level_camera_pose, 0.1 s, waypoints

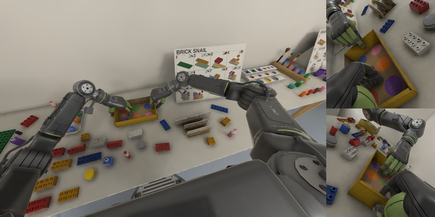R -49 484 400, -28 96 -6, -93 -29 -23, 0, tips 16 37 123, 17 59 125, 7 45 63, -10 43 56, -22 41 51. L -230 496 352, -6 100 -1, -97 -6 -25, 61, tips 15 -7 124, 21 -82 125, 4 -83 125, -13 -78 121, -28 -80 109. Base. Head -15 51. Camera 515, 0 78 63, 100 0 0
R488621350472596494407471477000t500500500i500500500m500500500r500500500l500500500 L442624338494600499403494475061t500500500i500500500m500500500r500500500l500500500 B500500500 E500500

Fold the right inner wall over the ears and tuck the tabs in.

R488626350475597494406474476000t500507498i501492498m500499501 L442627337491600498404491475061t500499500i500500501m500498500 B500500501 E503499
